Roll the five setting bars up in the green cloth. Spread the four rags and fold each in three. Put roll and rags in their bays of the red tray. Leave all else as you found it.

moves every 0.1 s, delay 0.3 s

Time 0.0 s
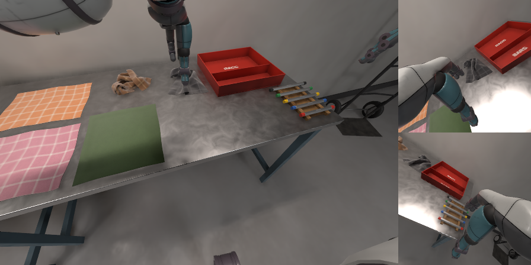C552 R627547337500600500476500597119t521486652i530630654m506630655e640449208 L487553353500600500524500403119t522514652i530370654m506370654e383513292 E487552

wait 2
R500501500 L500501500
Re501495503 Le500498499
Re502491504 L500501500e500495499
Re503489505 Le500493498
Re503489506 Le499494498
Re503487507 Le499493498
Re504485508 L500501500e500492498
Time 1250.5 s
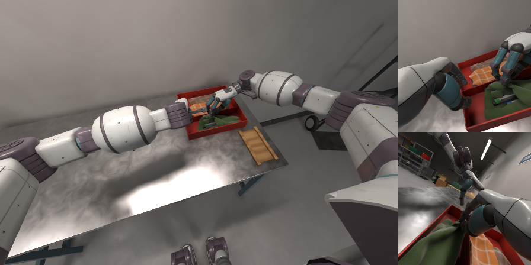C554 R519646387455585474420448469000t521553651i533568654m505568654e620580325 L486641375520595523534515407036t521469653i530414655m506414655e381592286 E486554

R500501502492501499500e489512502 L508505501501501493500t502481496i500513497m500506498
R500501503492500499500 L508506500501500493500t500502501i500499500m500501500
R499501502492500499500 L508506501501500493500t499506502m500499501
R500500504493501499500e489508502 L508505502501500494500
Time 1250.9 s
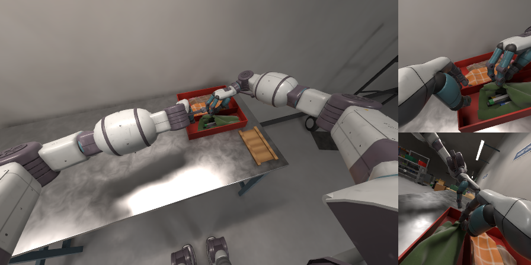C554 R518646388455582466420446475000t521553651i533568654m505568654e615584326 L489643376527593524535513407031t521467653i530417654m506416654e381595284 E486555

R500501503493501499500e489511501 L507505501501500494500
R500502502493500500500 L507504501501500495500
R500501502494500500500e491508501 L505505500500500495500
R499500502495500500500 L505503501501500496500
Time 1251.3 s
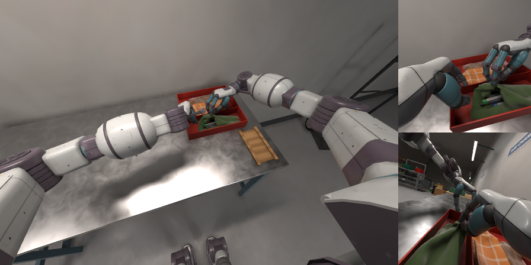C554 R519646389456579457419444482000t521553651i533568654m505568654e611588327 L493645376536590524536511407027t521465653i530418654m506418654e382599282 E486554

R500501501497501499500 L503503500501500497500
R500500500498501499500
R501500500499500500500
L500500500
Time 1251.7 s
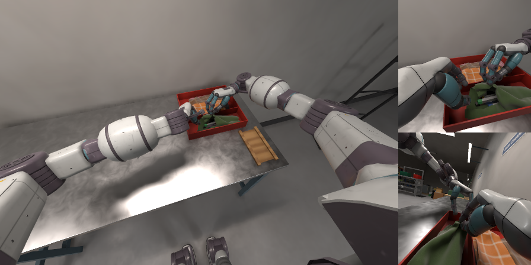C554 R519646389455574449419443488000t521553651i533568654m505568654e607592327 L496647377543587525537509407030t521467654i530417654m506417655e383601280 E486554

hold
hold
hold
L500499500500503501500
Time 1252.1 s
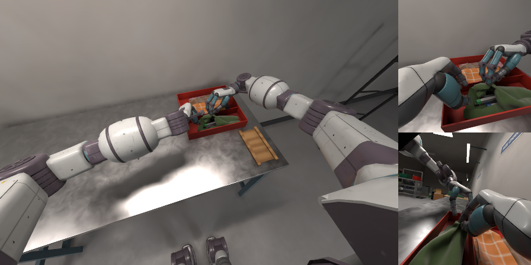C554 R519646389455573448419443489000t521553651i532568654m505568654e606592328 L497647377544586526537509407030t521467654i530417654m506417655e383602280 E486554

L499498499501507502500e493489502
L498497499502510504500
L498496498502512504500
L498496498502514505500
